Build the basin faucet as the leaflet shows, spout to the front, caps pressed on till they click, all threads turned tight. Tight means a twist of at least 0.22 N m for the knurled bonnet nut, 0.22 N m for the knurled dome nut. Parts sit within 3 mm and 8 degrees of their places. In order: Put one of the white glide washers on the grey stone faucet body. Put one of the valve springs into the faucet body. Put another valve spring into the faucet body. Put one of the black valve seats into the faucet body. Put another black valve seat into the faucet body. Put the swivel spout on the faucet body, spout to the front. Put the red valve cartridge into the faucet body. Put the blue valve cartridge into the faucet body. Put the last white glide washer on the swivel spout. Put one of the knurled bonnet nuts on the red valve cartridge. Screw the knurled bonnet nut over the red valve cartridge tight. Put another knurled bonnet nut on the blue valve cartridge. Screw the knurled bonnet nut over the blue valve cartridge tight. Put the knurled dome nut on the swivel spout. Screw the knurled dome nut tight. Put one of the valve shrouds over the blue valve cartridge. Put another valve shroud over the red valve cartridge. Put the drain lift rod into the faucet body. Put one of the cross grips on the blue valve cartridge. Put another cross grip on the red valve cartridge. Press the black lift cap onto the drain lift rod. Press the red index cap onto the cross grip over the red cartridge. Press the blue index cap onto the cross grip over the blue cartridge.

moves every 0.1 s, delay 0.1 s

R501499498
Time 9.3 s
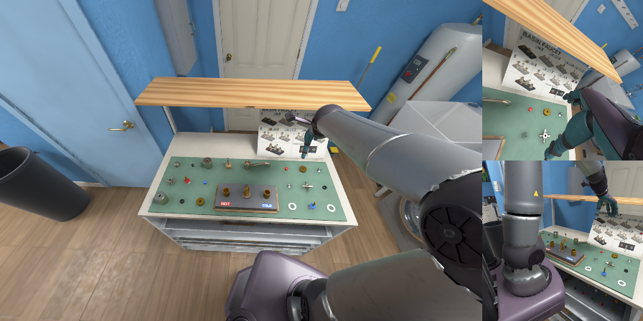C551 R567617363500600500543500590096t515488623i521606624m504606625r487607622l472604602e550531255 E525551

B499503505
B495512517
B489525534
B483536550
B479544562
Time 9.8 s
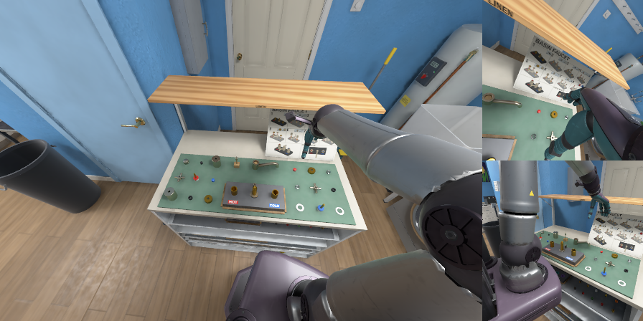C551 R567617362499600500543500590096t515488623i521606624m504606625r487607622l472604602e551531254 E525551

B477548568
B477549569
B478546566
B481540558
B486531545
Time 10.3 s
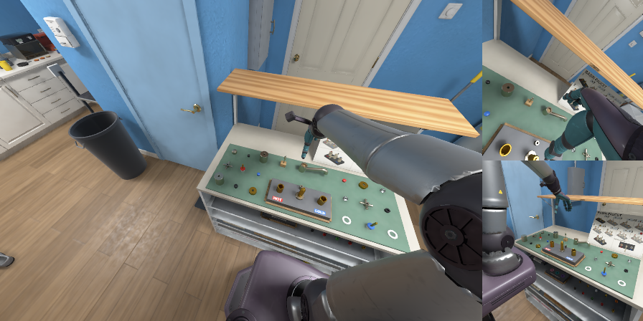C551 R568617362500600500542500591096t515488623i521606624m504606625r487607622l472604602e554531254 E525551

B491520528
R503500499 B497508512
hold
hold
hold
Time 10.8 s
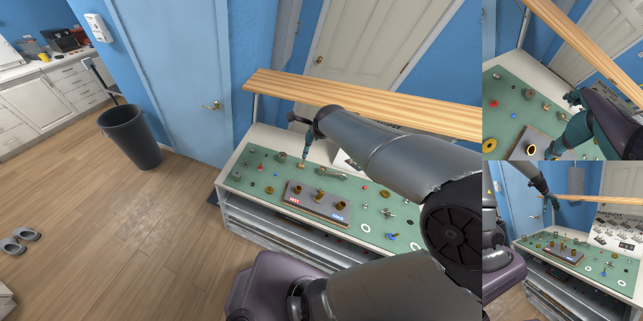C551 R568617362500600500543500590096t515488623i521606624m504606625r487607622l472604602e550531254 E525551

hold
hold
hold
hold
E497500
E479497
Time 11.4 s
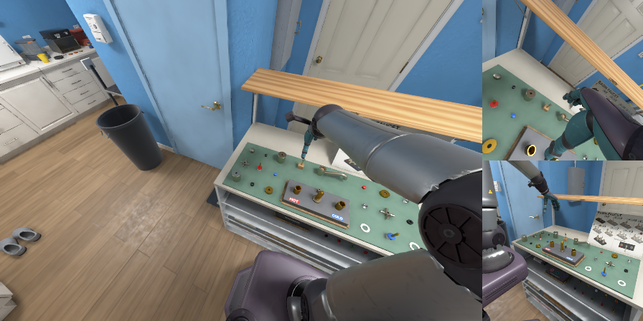C551 R567617363500600500543500591096t515488623i521606624m504606625r487607622l472604602e550531255 E525551

E449492
E417488
E397485
E397485
E418488
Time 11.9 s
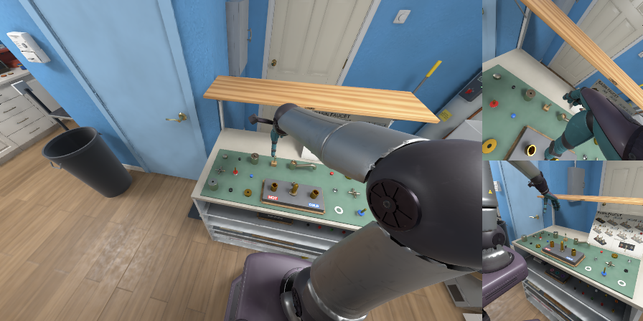C549 R528618375500600500516500599096t515488623i521606624m504606625r487607622l472604602e541532267 E509548

hold
hold
hold
hold
hold
